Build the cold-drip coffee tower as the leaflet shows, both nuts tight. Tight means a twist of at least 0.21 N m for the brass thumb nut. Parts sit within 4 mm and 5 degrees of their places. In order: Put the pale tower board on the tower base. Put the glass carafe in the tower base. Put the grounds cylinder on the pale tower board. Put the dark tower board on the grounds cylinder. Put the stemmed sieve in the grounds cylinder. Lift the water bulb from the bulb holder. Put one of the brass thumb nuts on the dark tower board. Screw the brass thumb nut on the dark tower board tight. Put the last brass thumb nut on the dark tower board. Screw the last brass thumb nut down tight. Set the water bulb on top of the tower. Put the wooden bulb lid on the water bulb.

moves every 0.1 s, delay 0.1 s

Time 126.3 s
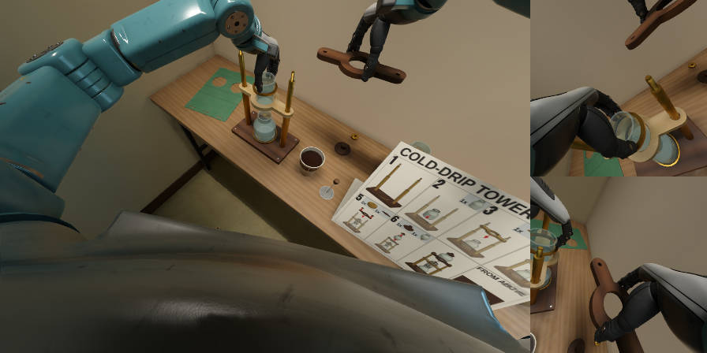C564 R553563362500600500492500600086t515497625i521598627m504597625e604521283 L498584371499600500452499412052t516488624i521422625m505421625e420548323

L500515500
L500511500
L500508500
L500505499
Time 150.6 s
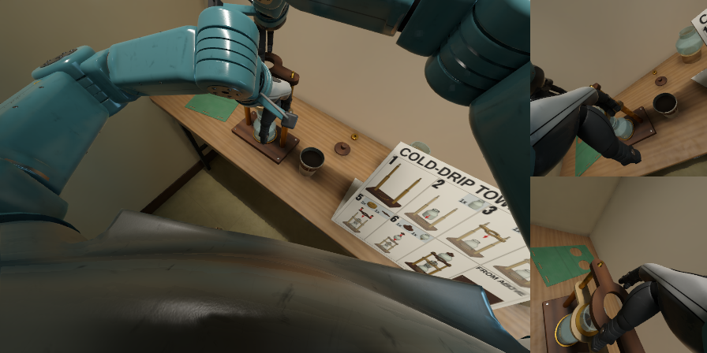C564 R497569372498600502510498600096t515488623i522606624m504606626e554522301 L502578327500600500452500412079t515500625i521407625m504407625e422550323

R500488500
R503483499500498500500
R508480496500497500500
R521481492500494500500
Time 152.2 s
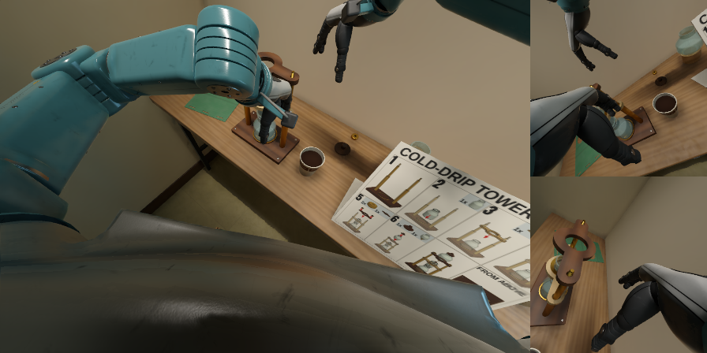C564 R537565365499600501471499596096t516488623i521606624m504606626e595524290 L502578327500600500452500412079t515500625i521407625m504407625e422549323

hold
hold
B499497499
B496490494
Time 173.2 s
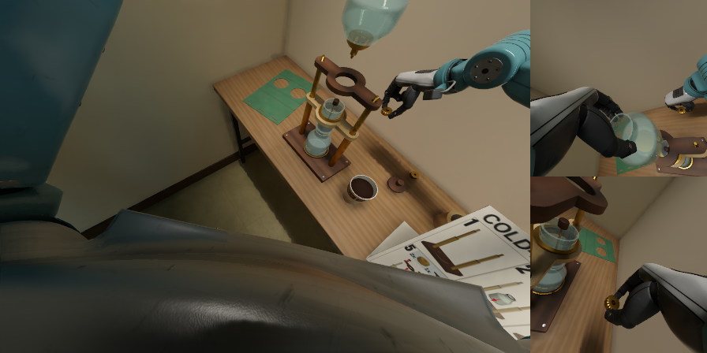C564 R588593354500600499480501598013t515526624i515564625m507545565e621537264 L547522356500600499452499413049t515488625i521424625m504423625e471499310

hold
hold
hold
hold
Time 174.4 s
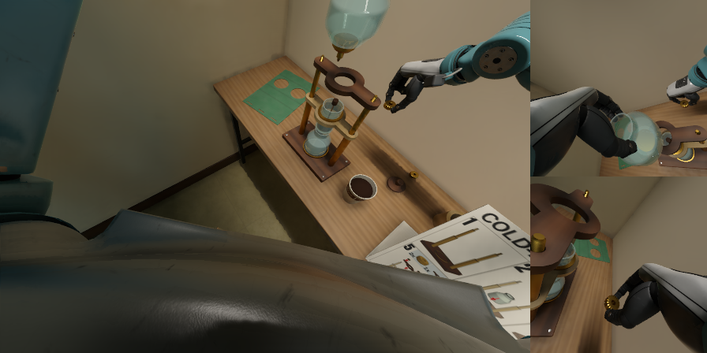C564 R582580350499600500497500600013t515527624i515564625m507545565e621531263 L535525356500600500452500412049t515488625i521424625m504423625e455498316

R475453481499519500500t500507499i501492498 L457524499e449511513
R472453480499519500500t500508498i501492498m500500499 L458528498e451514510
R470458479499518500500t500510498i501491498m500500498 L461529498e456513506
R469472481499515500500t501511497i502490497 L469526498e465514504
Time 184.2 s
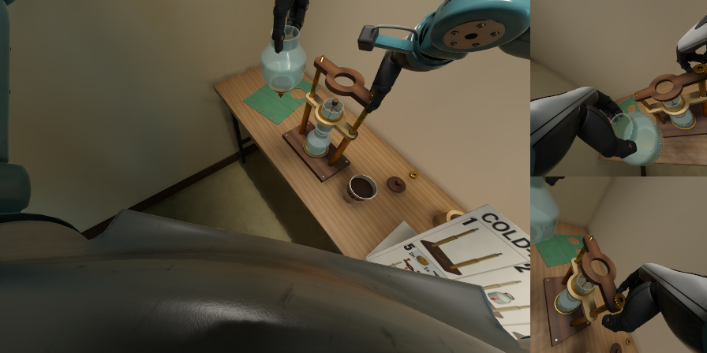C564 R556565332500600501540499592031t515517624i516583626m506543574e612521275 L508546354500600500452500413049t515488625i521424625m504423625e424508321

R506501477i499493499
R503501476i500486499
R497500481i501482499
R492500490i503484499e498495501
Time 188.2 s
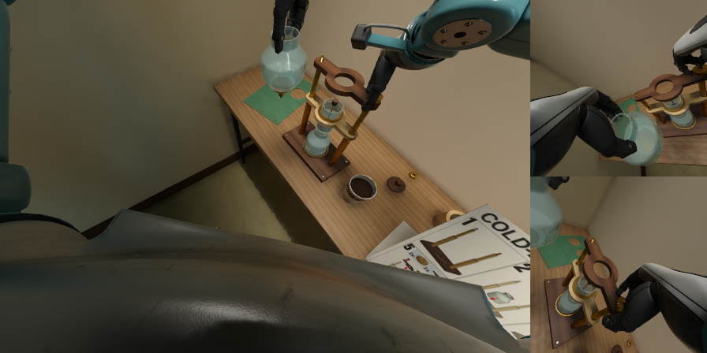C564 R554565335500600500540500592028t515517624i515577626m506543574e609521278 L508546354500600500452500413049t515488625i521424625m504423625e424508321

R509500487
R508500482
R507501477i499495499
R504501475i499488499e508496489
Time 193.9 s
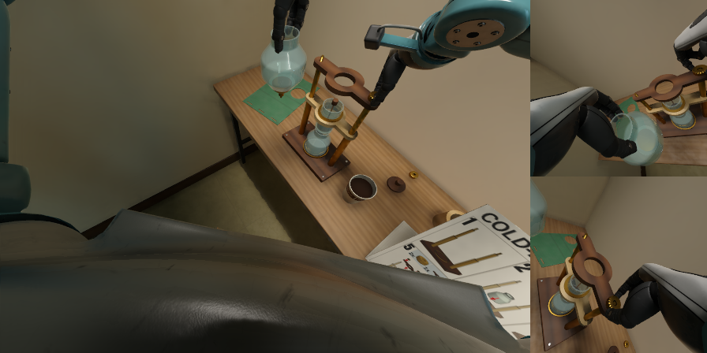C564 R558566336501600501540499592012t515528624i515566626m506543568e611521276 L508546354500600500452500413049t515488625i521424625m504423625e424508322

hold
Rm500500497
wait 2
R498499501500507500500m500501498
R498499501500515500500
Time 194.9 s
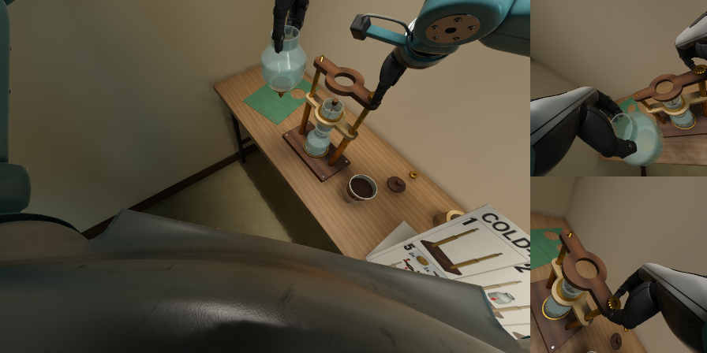C564 R558566336500600501563499578011t511529624i516564625m506545563e606520281 L508546354500600500452500413049t515488625i521424625m504423625e424508321

R499499500500501500500
hold
hold
R498499501500508500500e493495505
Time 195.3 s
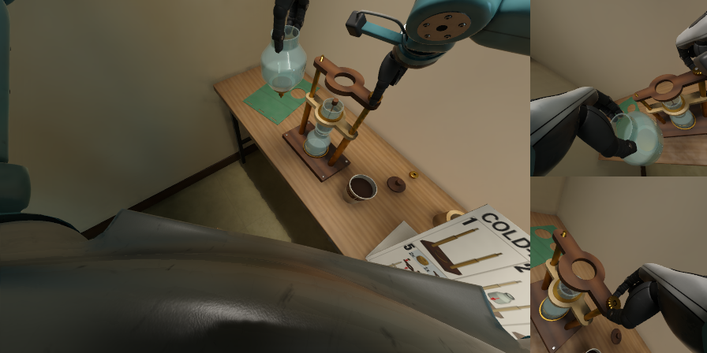C564 R558566336501600501564499577011t513528624i518564626m506545562e606519281 L508545354500600500452500413049t515488625i521424625m504423625e424508321

R498499502500516501500t508531488e487486508
R498499502500520500500e483480509 Le499501500
R499499501500519500500t511531488e483480507
R499499501500512500500
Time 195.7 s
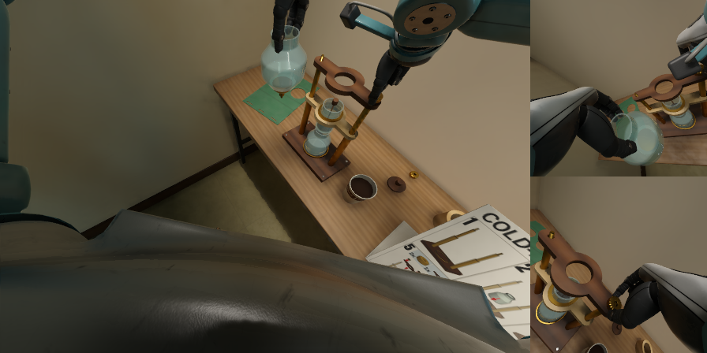C564 R558565337500600500579499561011t511529624i518563626m506545562e600513284 L508545354500600500452500413049t515488625i521424625m504423625e424508321

hold
Rt513531487i502471486
hold
Rt514531487
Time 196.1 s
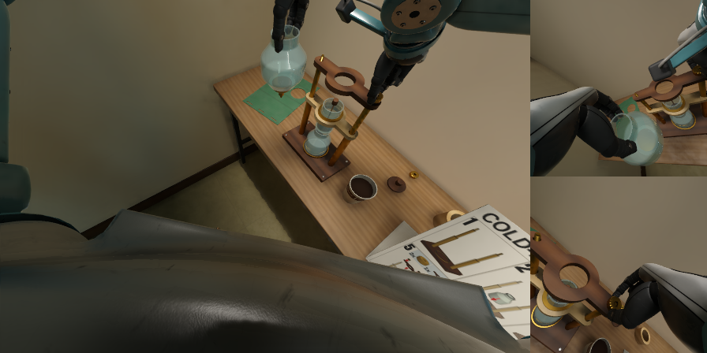C564 R558565337500600500583500556011t511529624i518563625m506545562e599512284 L508545354500600500452500413049t515488625i521424625m504423625e424508321

R500499501500505500500e494491501
R499499501500513500500e488485503 Lt502480497i498512498m501508498
R499499502500514500500t513531487i503472487e484485505
R499499502500508500500
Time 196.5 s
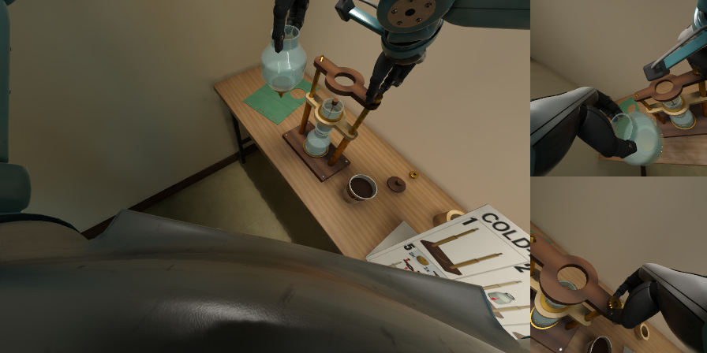C564 R558566337500600500588500547011t513529624i517564625m506545562e595508286 L508545354500600500452500413049t515488625i521424625m504423625e424508322

hold
hold
Rt513531487i502471487
R499499502501502500500
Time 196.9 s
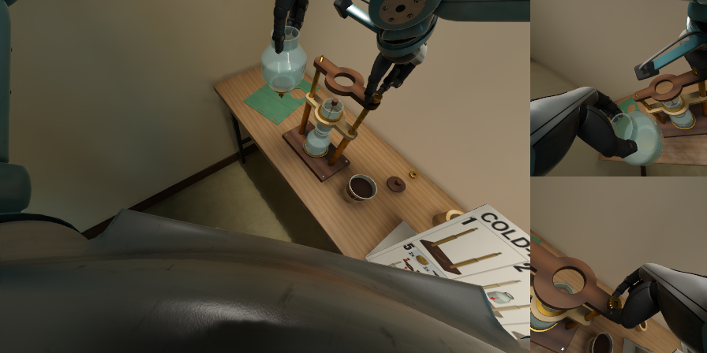C564 R558566337501600500590500543011t514529624i519563625m506545562e595507286 L508546354500600500452500413049t516488625i520424625m504423625e424508322

R499499502501508500500e492493502
R499499502500513500500t513531487i505473489e487489503
R499499500499510500500t501525489i505473488 Lt500480497
R496498498500503501500t491510497i505473487
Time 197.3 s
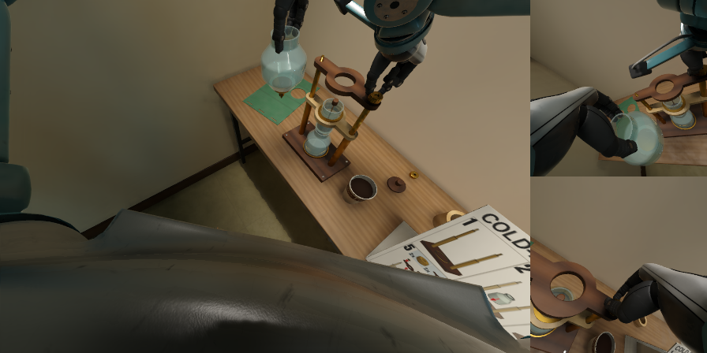C564 R559566338501600500595499532000t528554614i516557624m506545562e591505286 L508546354500600500452500413049t516488625i520424625m504423625e424508321

R494498498t492502501
Rt492502500i504474487
R498499499500500500500t493504499i505473487
Ri505472487
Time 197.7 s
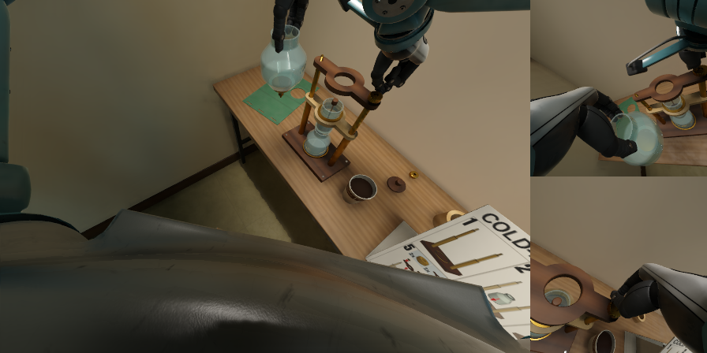C564 R559566338501600500595499531000t525556615i516556624m506545562e591505286 L508545354500600500452500413049t516488625i520424625m504423625e424508321

hold
Rt494506497i506473486
Rt494507497i506472485
Lt499480497
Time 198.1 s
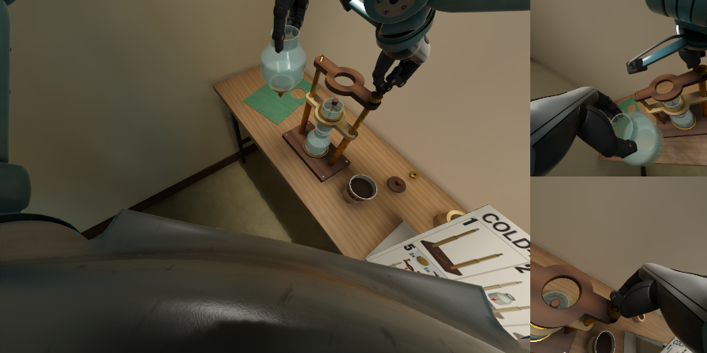C564 R560566338501600501595499531000t526555616i516554624m506545562e591505286 L508546354500600500452500413049t516488625i520424625m504423625e424508321

hold
R496496498t494507496i506472485
R496493498e496491498
R496489498e495486496
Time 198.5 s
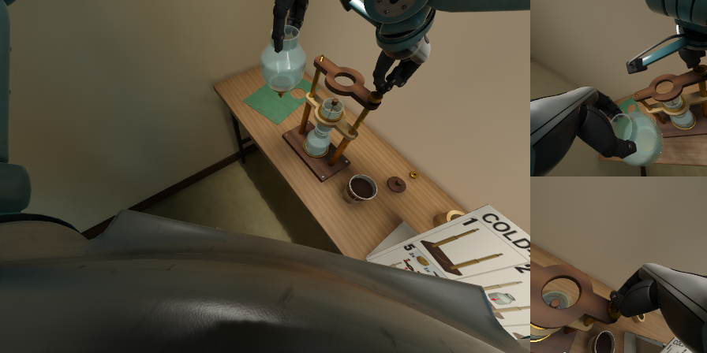C564 R560565338501600500595499531000t526556616i516554624m506545562e591503286 L508546354500600500452500413049t514488624i520424625m504423625e424508321

R495487498t493508496i506472485e496486495
R496487498
R499491499i505476487
Rt488486508i499504503m500498512
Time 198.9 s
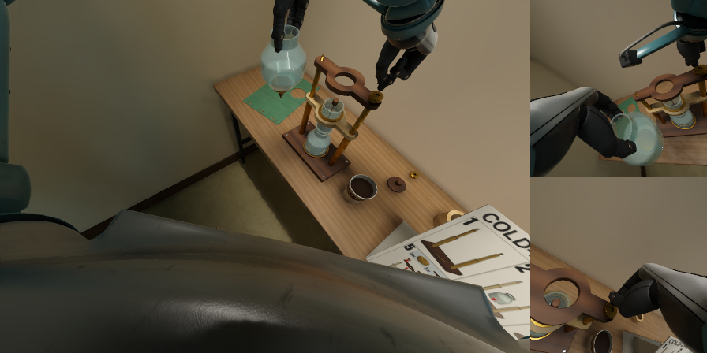C564 R559560338501600500595499531000t527554617i517549623m506545562e590499285 L508545354500600500452500413049t514488624i520424625m504423625e424508322

Rt488488508i499503503
Ri500500501
Rt492498500i501492497
Rt498516493i504478491m500501498
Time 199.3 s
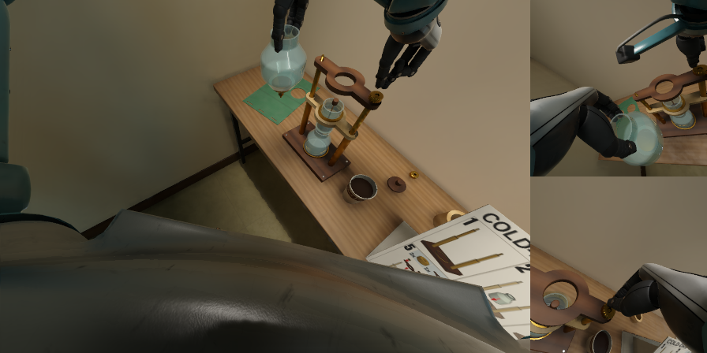C564 R559560338501600500595499531000t518542625i516554626m506543574e590499284 L508545354500600500452500413049t514488624i520424625m504423625e424508321

R500500500t501528485i506469484m500500497
Rt502531484i507467482m500500497
R500500501m500500497
Rt502529485m500500497
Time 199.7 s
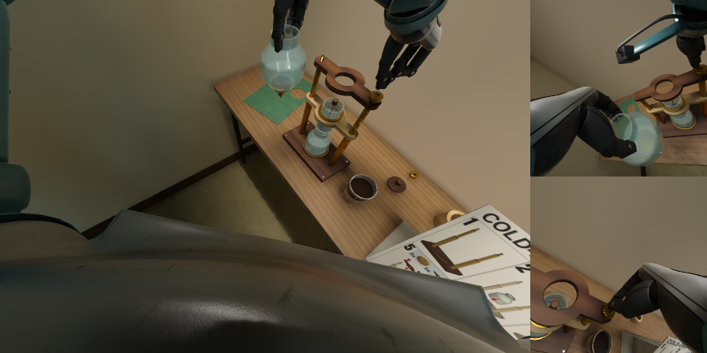C564 R559560338500600500595499531000t518543624i517551626m506543571e590499284 L508545354500600500452500413049t514488624i520424625m504423625e424508321

Rm500500497
Rm500500497
Rm500500497
Rm500500497
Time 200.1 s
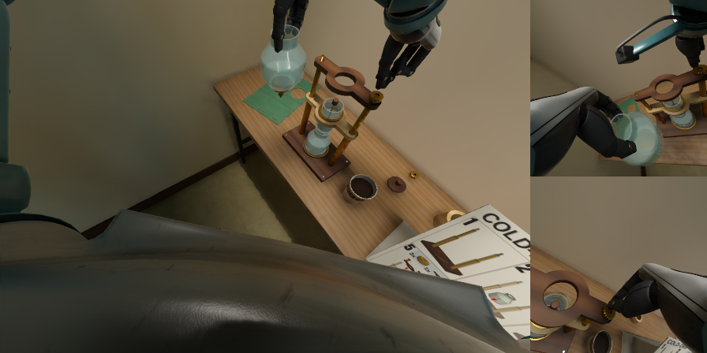C564 R559560338501600500595499531000t518544624i517552626m506544566e590499284 L508545354500600500452500413049t514488624i520424625m504423625e424508321

Rt500522489i505475487m500500499
Rt499500497i501499498m500500504
Rt498481501i499518500m500500506
Rt498477501i499524500m500500506
Rt498478502m500500505
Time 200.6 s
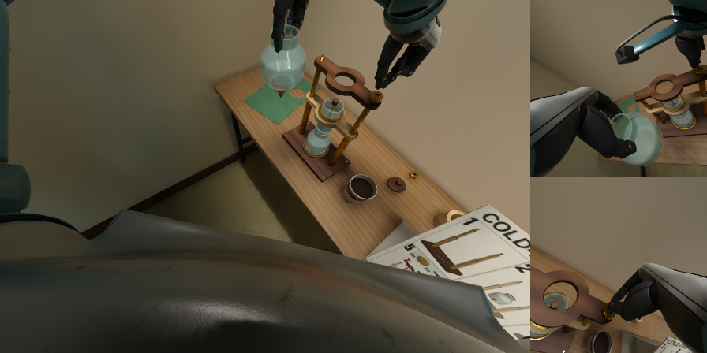C564 R559560338501600500595499531002t517535624i516560625m507543570e590499284 L508545354500600500452500413049t514488624i520424625m504423625e424508321

Ri499511500m500500502
Rm500500502
hold
hold
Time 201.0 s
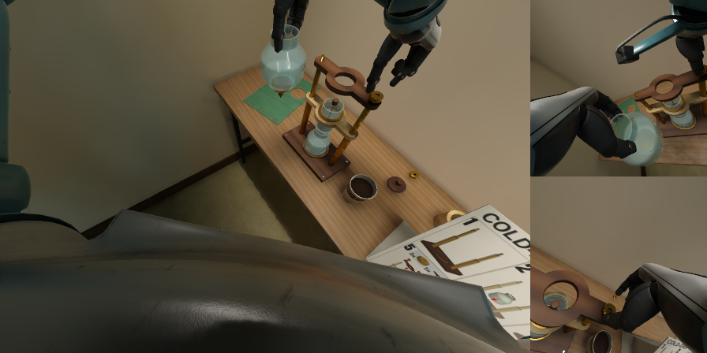C564 R559560338501600500595499531027t515518625i515576626m506543574e590499284 L508545354500600500452500413049t514488624i520424625m504423625e424508321

hold
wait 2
R500500499500495500500
R499500499500487500500
R499499499500482500500
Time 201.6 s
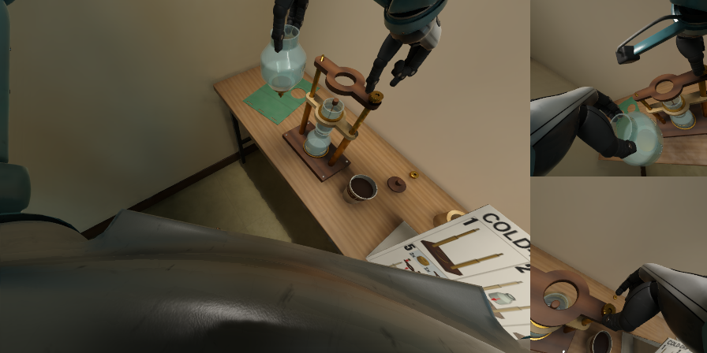C564 R559560338501600500593499536027t515518625i515576626m506543574e592499283 L508545354500600500452500413049t514488624i520424625m504423625e424508321

R499499499500481500500 Lt502480497i500512498
R498500499500481500500
R498500499500481500500
R499500499500481500500e512499490
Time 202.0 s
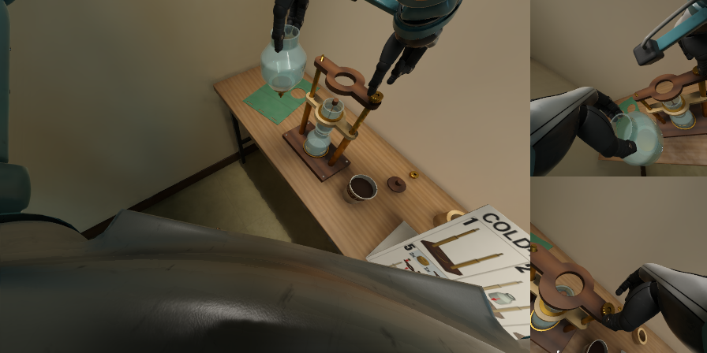C564 R558560338501600500580499560027t515518625i515576626m506543574e597500280 L508545354500600500452500413049t515488625i521424625m504423625e424508321

R499500499500482500500
R498500499500482501500
R498500499500481501500
R499500499500482500500
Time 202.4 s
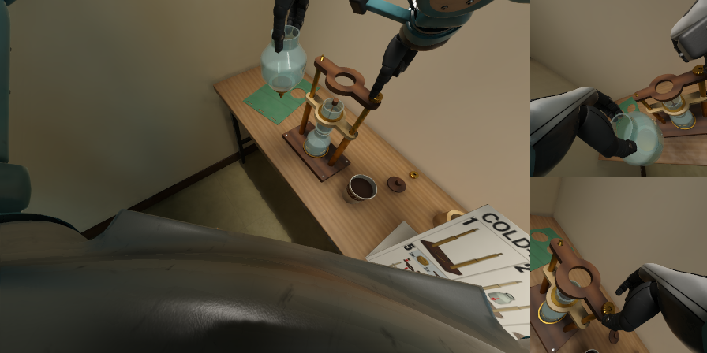C564 R558560337500600500561499579027t515518625i515576626m506543574e603501275 L508545354500600500452500413049t515488625i521424625m504423625e424508321

R499500499500485500500
R499500499500488500500
R499500499500490500500
R500500499500494500500
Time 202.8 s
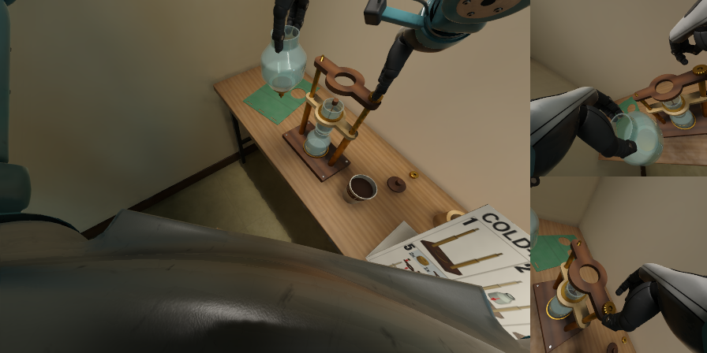C564 R557560337501600501543499590027t515518625i515576626m506543574e607503273 L508545354500600500452500413049t515488625i521424625m504423625e424508321

hold
hold
hold
hold
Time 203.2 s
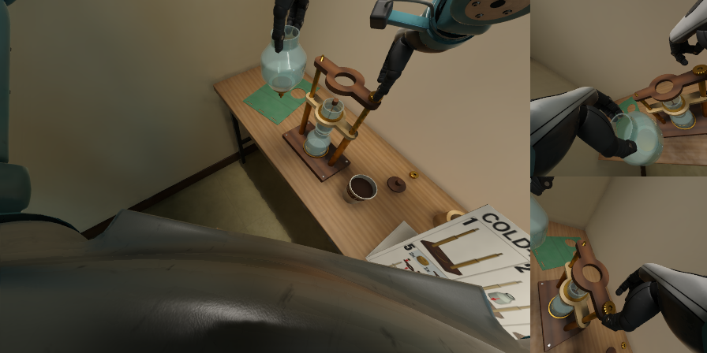C564 R557560337501600501539499592027t515518625i515576626m506543574e608503272 L508545354500600500452500413049t515488625i521424625m504423625e424508321

R500505500499500501500
R500509500
R500511500
R500510500
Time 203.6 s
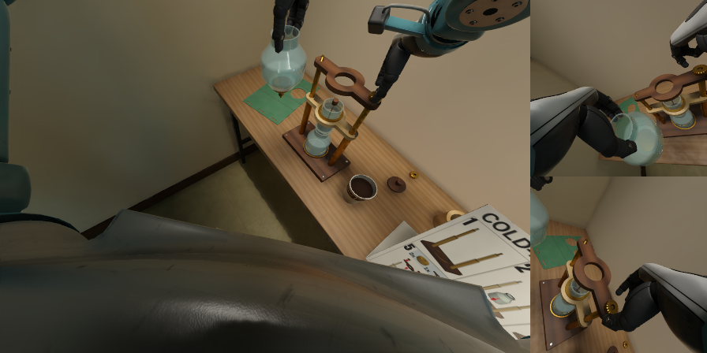C564 R557563337500600500539500592027t515518625i515576626m506543574e608504273 L508545354500600500452500413049t515488625i521424625m504423625e424508321

R500508500e499500501
R500505500500500501500
R500502500
R500501500
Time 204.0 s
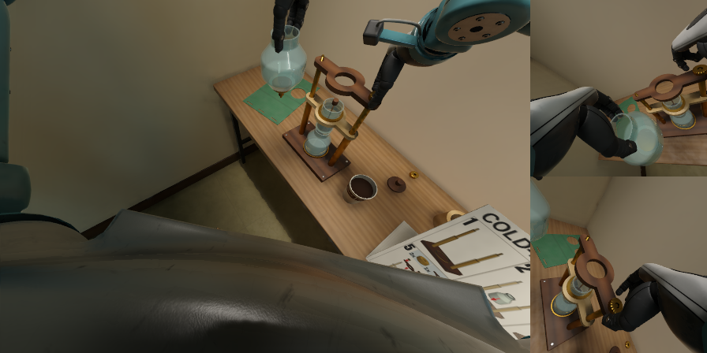C564 R557565337499600500539501592027t515518625i515576626m506543574e608505273 L508545354500600500452500413049t515488625i521424625m504423625e424508321

hold
hold
Rt500505500i500497500
Rt500507500i500495500
Rt500507500i500495500
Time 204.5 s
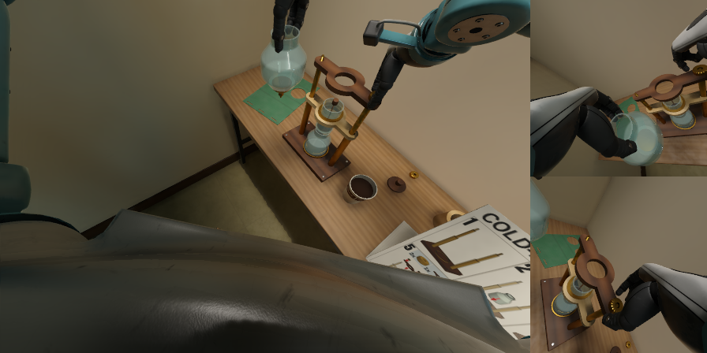C564 R557565337499600500539501592022t515521625i515574626m506543574e608505273 L508545354500600500452500413049t515488625i521424625m504423625e424508321

Rt500506500i500494500
Rt500505500i500494500
Rt500505500i500499500
Rt500504499i501495499
Rt501513496i502485496m500500498
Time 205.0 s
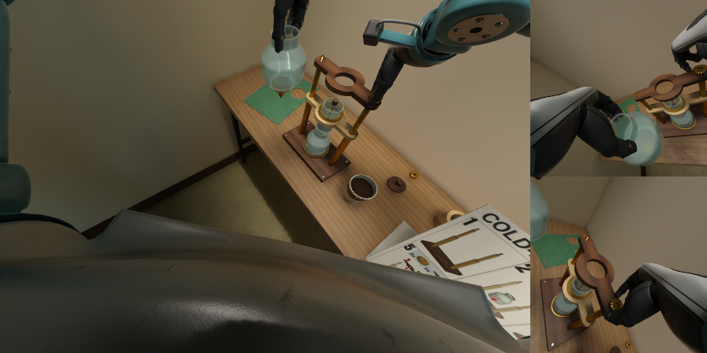C564 R557565337499600500540501592015t516527625i515571626m507543574e608505273 L508545354500600500452500413049t515488625i521424625m504423625e424508321

Rt502524492i504474492m500500497
Rt503531487i505467487m500500497
Rm500500497
Rt502531487i505466486m500500497
Rm500500497
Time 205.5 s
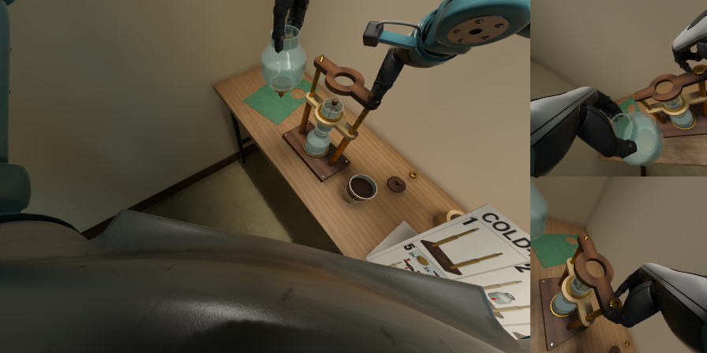C564 R557566337499600500540500592013t517529624i516570626m507543570e608505273 L508545354500600500452500413049t515488625i521424625m504423625e424508322

Rm500500497
Rt501530488m500500497
Rm500500497
Rm500500497
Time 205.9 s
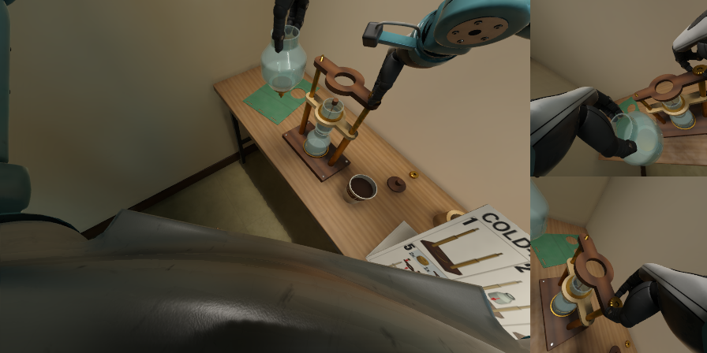C564 R557566337500600500540500592012t517529624i514569626m507543566e608505273 L508545354500600500452500413049t515488625i521424625m504423625e424508322

Rm500501498
Rm500501498
Rm500501499
Rm500501499
Rt500530488
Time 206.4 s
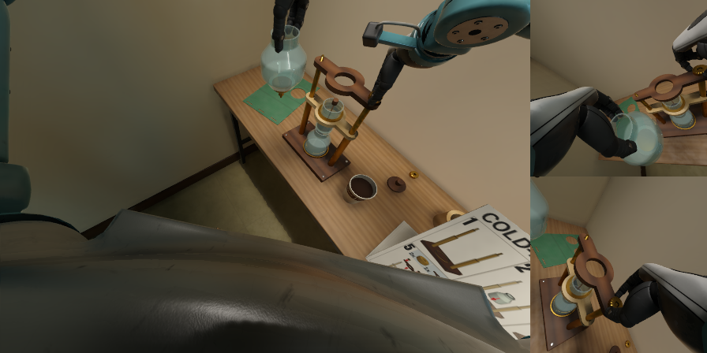C564 R557566337500600500540500592013t517529624i514569626m507545563e608505273 L508545354500600500452500413049t515488625i521424625m504423625e424508322

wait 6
Rt500530488
hold
hold
Lt500480497
hold
hold
Rt499530488
Ri506466486
hold
hold
hold
hold
